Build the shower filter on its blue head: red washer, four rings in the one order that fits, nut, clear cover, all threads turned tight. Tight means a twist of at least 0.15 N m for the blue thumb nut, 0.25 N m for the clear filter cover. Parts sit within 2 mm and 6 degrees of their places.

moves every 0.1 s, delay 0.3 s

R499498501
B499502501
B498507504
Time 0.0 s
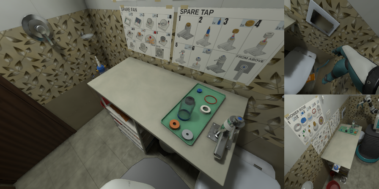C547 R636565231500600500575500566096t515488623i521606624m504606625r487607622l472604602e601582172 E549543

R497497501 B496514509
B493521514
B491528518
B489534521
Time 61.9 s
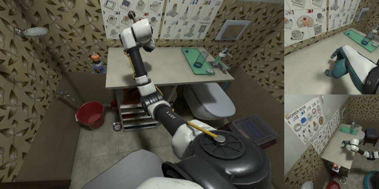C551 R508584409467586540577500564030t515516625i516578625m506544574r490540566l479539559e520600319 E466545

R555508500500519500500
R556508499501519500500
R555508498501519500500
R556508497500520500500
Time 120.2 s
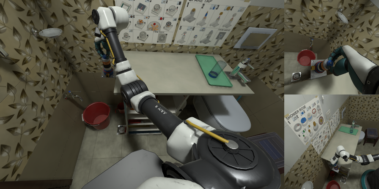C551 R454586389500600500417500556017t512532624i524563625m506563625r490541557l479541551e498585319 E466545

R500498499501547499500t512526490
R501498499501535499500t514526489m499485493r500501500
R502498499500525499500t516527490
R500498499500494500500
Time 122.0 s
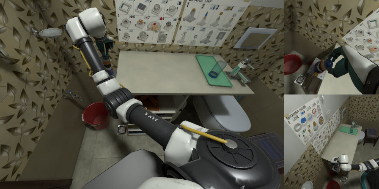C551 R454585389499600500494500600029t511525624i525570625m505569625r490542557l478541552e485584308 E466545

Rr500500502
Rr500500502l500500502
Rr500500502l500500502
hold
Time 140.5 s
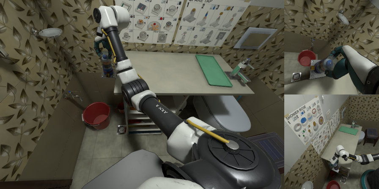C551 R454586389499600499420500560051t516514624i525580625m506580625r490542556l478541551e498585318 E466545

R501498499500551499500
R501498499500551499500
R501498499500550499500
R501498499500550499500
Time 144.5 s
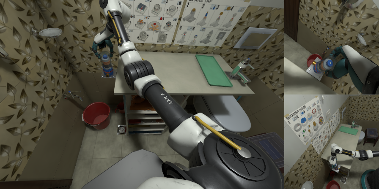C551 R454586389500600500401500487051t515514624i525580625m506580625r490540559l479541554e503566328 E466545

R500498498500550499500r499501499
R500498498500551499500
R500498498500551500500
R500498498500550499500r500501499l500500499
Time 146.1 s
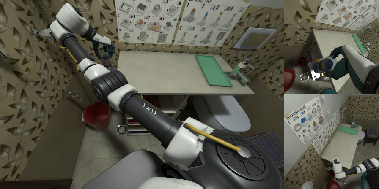C551 R454586389500600499576500565052t516512624i524579625m506579625r490543556l478542551e480563311 E466545

R500498498500468500500t499495500i500507500m500507500r500499502l500499501
R500498498500458500500r500499506l501498505
R500500498500451500500t499498500i500502500r500499506l500499504
R500499499500447500500t500501500l500499503
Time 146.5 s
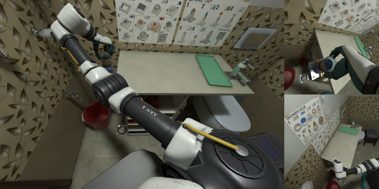C551 R454586389500600500563500578060t516509625i524584625m506583626r490542556l478542551e480569310 E466545

R500498499500445500500t500501500r500500502l501498503
R500498499501445500500r500500502
R500498498501444500500r500500502l501499503
R500498498500444500500r500500502
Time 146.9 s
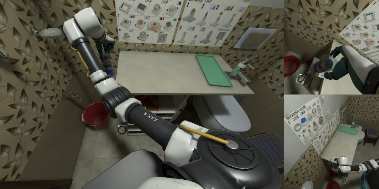C551 R454586390500600499489501599066t515506625i524587625m506587625r490541562l478539556e486585309 E466545

R500498498499445500500r500500502
R500498498499445500500t500501500i500499500m500499500l500501501
R500498498499446501500t500505500i500495500m500495500l500501501
R500498499499448501500
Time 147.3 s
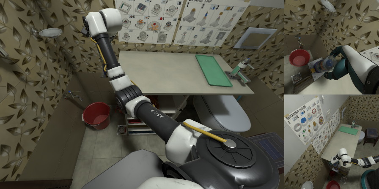C551 R454586390501600500429500570066t515506625i524587625m506587625r490540565l479538558e494587315 E466545

R500498498499454501500i500495500m500495500
R500497498500464501500t500504500i499500500m500495500
R500498498500471500500t500504500i500501500m500499500
R501498498500480500500t500504500i500501500
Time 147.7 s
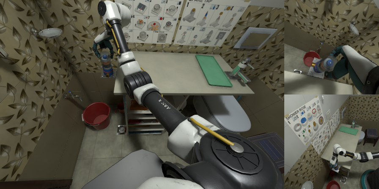C551 R454586389500600500400500497057t515511625i524583625m506582626r490540566l479539559e502571326 E466545

R501498497500490500500t499500500m500499500
R501498497t500508499i500495500m500493499r500500499l500500499
Rt500517497i499490499m500488497r500500497l500500497
Rt501524496i499487499m500486497l501500497
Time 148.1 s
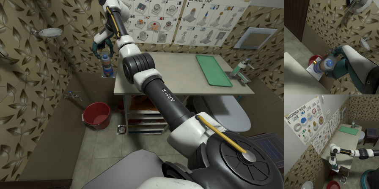C551 R454586389500600499405500468055t516513625i524583625m506582626r490540566l479539559e502559329 E466545

R501498497500501500500t501523496r500500497
R501498497500507500500t501525495i499487499m500485497r500500497l501501498
R501498498501516500500l501500498
R500498498501525500500r500500497l500500498
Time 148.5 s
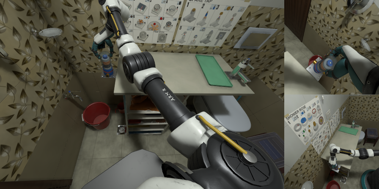C551 R454586389500600500405500468051t516515624i524581625m506580625r490540563l479539557e502558329 E466545

R500498498500532500500t503524495r500500497l500500498
R500498498500539500500
R500498498500544500500r500501497l500501498
R500498498500549500500
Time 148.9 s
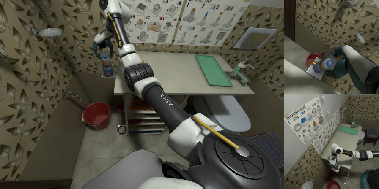C551 R454586389500600500400500499051t515515624i524581626m506580626r490540560l479539554e503573326 E466545

R500498498500550500500
R500498498500550499500r499501499l500501499
R500498498500550499500
R500498498500551499500
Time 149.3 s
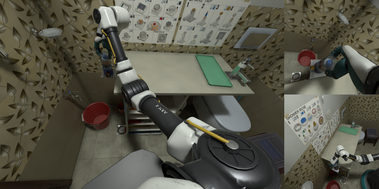C551 R454586389499600500420499560051t516515624i524581626m506580626r490541557l479540552e498585318 E466545

R500498499500551499500r500502499l500501499
R500498499500550499500
R500498499500551499500
R500498499500551499500
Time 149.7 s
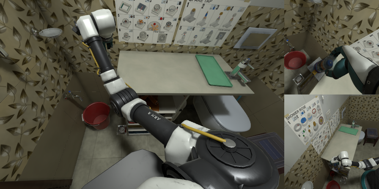C551 R454586389499600500478500598051t516515624i524581626m506580626r490542556l478541551e488586309 E466545

R500498499500550500500
R501498499501545500500
R501498499501538500500
R501498499500527500500t501515498i499494499m500493498
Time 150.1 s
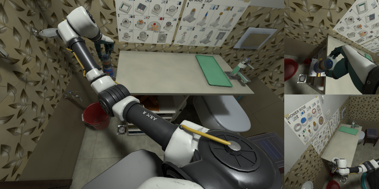C551 R454586389500600499547501588051t516514624i524580626m506579626r490543556l478542551e481576308 E466545

R501498498500512500500t500502500i500499500m500499500
R501498498500497500500t500498500i500502500m500502500
R501498498500484500500t500497500i500505500m500504500
R500498498500473500500t499493500i500509500m500508500r500499502l500499501
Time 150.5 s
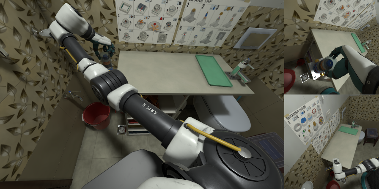C551 R454586389500600500576500565051t516513624i524580626m506579626r490543556l478542551e479565311 E466545

R500499498500462500500i500506500r500498504l500498504
R500499499500455500500t499496500i500502500m500504500r500496505l501497504
R500499499500450500500t499500500r500498506l501498505
R500498498500447500500i499499500r500500504
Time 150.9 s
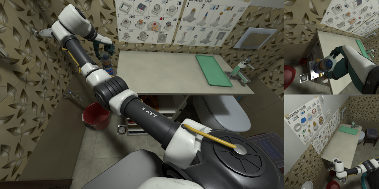C551 R454586389500600500557500582063t516508625i524587626m506585626r490543557l478542551e480571309 E466545

R500498498500444500500r500501503
R500498499501444500500r500500502l500500502
R500498499501445500500r500500502
R500499498500445500500r500500502l500500502
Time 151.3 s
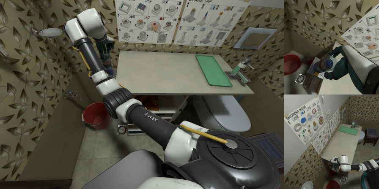C551 R454586389500600499489500599066t515506625i524587626m506587626r490541563l479539557e485584308 E466545

R500498498500444500500
R500498498499445500500t500504500i500497500m500495500
R500498499499447500500
R500498499499450500500t500504500i500496500m500495500
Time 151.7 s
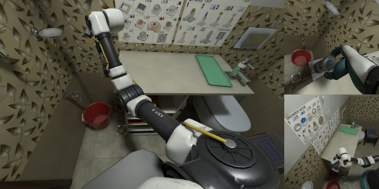C551 R454587389501600501417500556066t515506625i523587626m506587626r490541565l478539559e498585318 E466545

R500498498499459501500t500504500i500496500m500495500
R500497497500468501500t500504500i500496500m500495500
R501498498500475500500t500504500i500496500m500499500
R501498498500485500500t500499500i500500499m501499500
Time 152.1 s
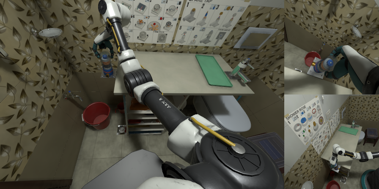C551 R454587389501600500400501496058t515510625i523583626m506583626r490541566l478539559e502574325 E466545

R501498497t500509499i500496499m500494498r500500499
Rt501518497i499491499m500489497r500500497l501501498
Rt501525496i499488499m500486497
Ri499488499r500500497l501501497
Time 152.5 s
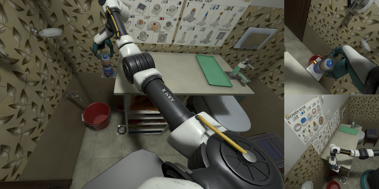C551 R454587389500600500405500467055t515512625i523582625m506581626r490541566l478539559e502558329 E466545

R501497497500505500500t501524495i499486498m500485496r500500497
R500498498500512500500l500500498
R500498498500522500500t502524495r500500497l500500498
R501498498501531500500t503524495l500500498
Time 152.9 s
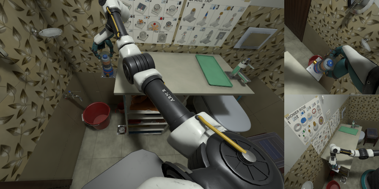C551 R454586389500600500405500470051t514515624i524580625m506580626r490541562l479540556e502560328 E466545

R501498498501537500500
R500498498500543500500r500501497l500501498
R500498498500548500500
R500498498500551500500
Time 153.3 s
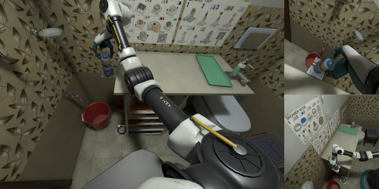C551 R454587389500600500400500501051t514515624i524580625m506580625r490541559l479540554e503572326 E466545

R500498498500551500500r499501499l500501498
R500498498500551499500
R501498498500551499500
R501498498500551499500
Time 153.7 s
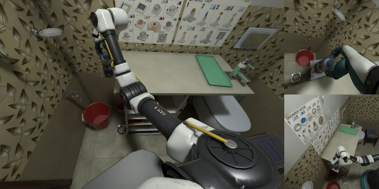C551 R454587389499600500428499569051t515515624i524580625m506580625r490542557l478541552e496587316 E466545

R501498498500551499500
R500498498500551499500
R500498499500550499500
R500497499500550499500
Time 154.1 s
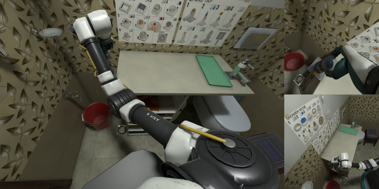C551 R454587389499600500482500598051t516515624i524580625m506580625r490542556l478542551e488587309 E466545

R501497498500547499500
R501497498500541500500
R501497498500531500500t500518497i499491499m500490498
Rt500505500i500497500m500497500
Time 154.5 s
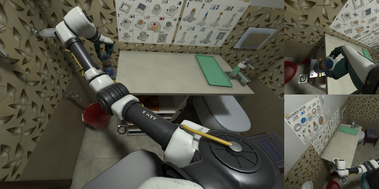C551 R454587389500600500556500583051t516514624i524580625m506579625r490542556l478542551e480574309 E466545

R501497498500501500500t500499500i500502500m500502500
R501498498500487500500t500497500i500504500m500504500
R500498498500477500500t500495500i500506500m500506500
R500499498500465500500t498494500i500506500m500506500r500499504l500499501
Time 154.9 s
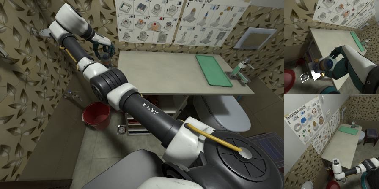C551 R454587389500600500576500565053t516512624i524580625m506580626r490542556l478542551e480565310 E466545

R500499499500457500500t499496500l501498505
R500499499500451500500i499501500r501497504l500498504
R500498499500447500500t499500500r500499505l501499506
R500498498501445500500r500500505
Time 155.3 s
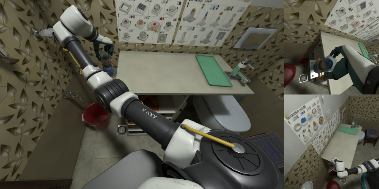C551 R454587389500600500541500591066t516506624i524587625m506586625r490541559l478541552e481578308 E466545

R500498498501444500500t500501500l501500504
R500498498500444500500t500501500r500500502l500500502
R500498499500444500500r500500501
R500498499500444500500
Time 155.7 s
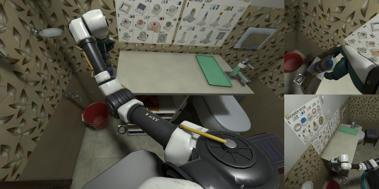C551 R454587389500600500476500597066t515506624i524587625m506587625r490540564l479540558e487586309 E466545

R500498498499444500500t500504500i500496500m500496500
R500498498499447500500t500505500i500495500m500495500
R500498498499450501500t500505500i500495500
R500498498499456501500t500505500i500495500m500495500
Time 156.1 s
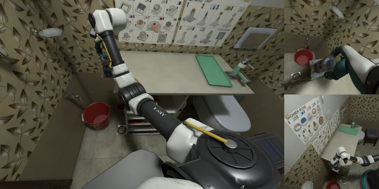C551 R454587389501600501410501543064t515507624i523586625m506586625r490540566l478539559e499583320 E466545

R500497498500464501500t500504500i500499500m500495500
R500497498500472500500t500504500i500501500m501500500
R501498498500483500500t500507499i500497500m500497499
R501498497500492500500t500516498i500491499m500493498r500500497l501500498
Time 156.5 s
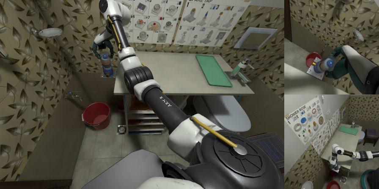C551 R454587389500600500401500488055t515512624i523581625m506582625r490540566l478539559e502571326 E466545

Rt501524496i499487499m500487497
Rr500500497l501500497
Rt501524495i499486498m500486497r500500497
R500498498500503500500m500486497l501500498
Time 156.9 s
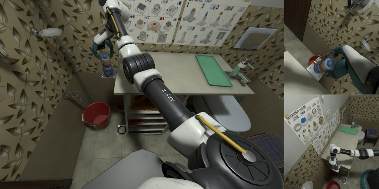C551 R454587389500600500406500467052t516514624i524581625m506581625r490540564l479539558e502559329 E466545

R500498498500511500500r500500497l500500498
R501498498500519500500t501525495l500500498
R501498498500528500500r500501497l500500498
R501498498500535500500
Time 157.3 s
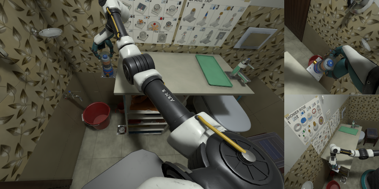C551 R454587389500600500404500473051t515514624i524580625m506580625r490540561l479540555e502562328 E466545

R500498498500542500500r500501498l500501498
R500498498500547499500
R500498498500550499500t503524495r500501498
R500498498500550500500
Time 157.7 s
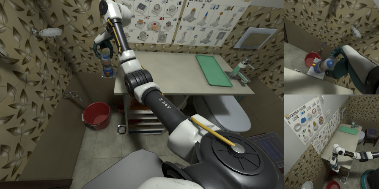C551 R454587389500600500402500519051t514515624i525580625m506581625r490541558l479540553e502579324 E466545

R501498498501551500500l500501499
R501498499500551499500r499501499
R501498499500551499500
R500498499500550499500
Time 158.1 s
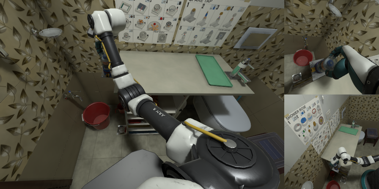C551 R454587389499600500437500578051t515515624i525580625m506581625r490542556l478541552e494587314 E466545

R500498498500550499500
R501498498500551499500
R501498499500551499500
R501498499500549499500
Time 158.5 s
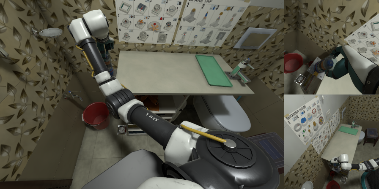C551 R454587389499600499503501600051t516515624i525580625m506580625r490543556l478542551e485584308 E466545

R501498499500542500500
R501498498501535500500t501522497i498489499m500489498
R501498498501521500500t500509499i499496500m500496499
R501498498500506500500t500499500i500501500m500501500
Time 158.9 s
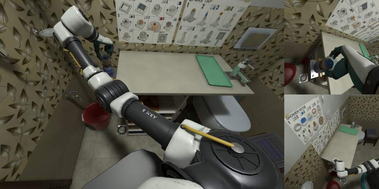C551 R454587389500600500559500581051t516514624i525580625m506580625r489543556l478542551e481575309 E466545

R501498498500491500500t500498500i500503500m500503500
R501498498500480500500t500496500i500505500m500505500
R500498498500468500500t499494500i500507500m500507500r500500503l501498502
R500498499500459500500t498494500i500504500m500504500r500499504l501497503
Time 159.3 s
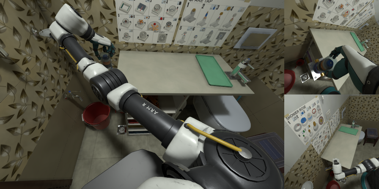C551 R454587389500600500574500567055t517511624i525581625m506581625r489543556l478542551e480566310 E466545

R500499499500452500500t499497500i499502500m500502500r500498507l501498505
R500499499500447500500t499500500
R500498498500445500500r500500504l500500503
R500498498500445500500r500500502
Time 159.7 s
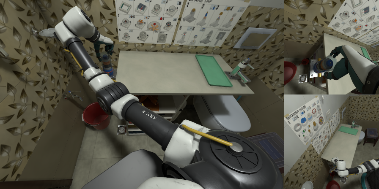C551 R454587389500600500530500596066t516505624i524587625m506587625r490541560l479539554e482580308 E466545

R500498498500445500500r500500502l500500502
R500498499500444500500
R500498499500445500500r500500502l501500502
R500497498500444500500
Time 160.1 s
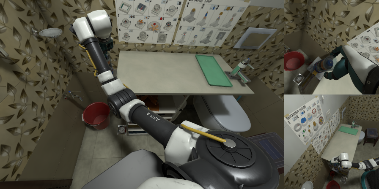C551 R454587389500600500454500589066t515506624i524587625m506587625r490541564l478539558e491587312 E466545

R500498498499445500500t500505500i500495500m500495500
R500498498499449501500
R500498498499454501500i500495500m500495500
R500498498500462501500t500504500i500495500m500495500
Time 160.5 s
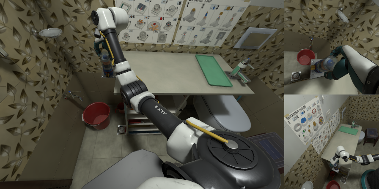C551 R454587389501600501408501540065t515506624i524587625m506587625r490541566l479539559e499584319 E466545

R500497498500470500500t499504500i500495500m501500500
R501498498500479500500t499504500i501500500m500501500
Rt500508499i500496500m500496499r500500499l500500499
Rt501517498i499491499m500491498r500500497l500500498
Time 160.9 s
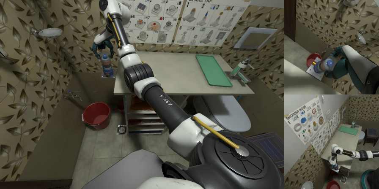C551 R454587389500600500403500477055t516512624i524581625m506581625r490541566l479539559e502564328 E466545

R500498498500500500500t501524496i499486498m500486497l501500497
Rr500500497
Rt501524495i499485498m499486497r500500497l501501497
R501498497500501500500
